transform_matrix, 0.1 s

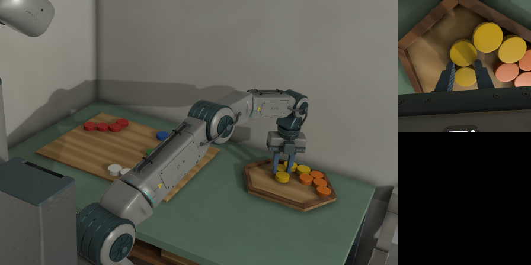R 731 -183 40, 0 0 -100, 51 -86 0, 33. Base. Camera -707 -567 901, 80 38 -46, 46 -88 8
matrix: 0.861 0.508 -0.001 0.731 0.508 -0.861 0.000 -0.183 -0.001 0.000 -1.000 0.040; gripper: 0.033
base: 0.000 0.000 0.000

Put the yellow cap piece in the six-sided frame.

matrix: 0.861 0.508 -0.001 0.731 0.508 -0.861 0.000 -0.183 -0.001 0.000 -1.000 0.034; gripper: 0.027
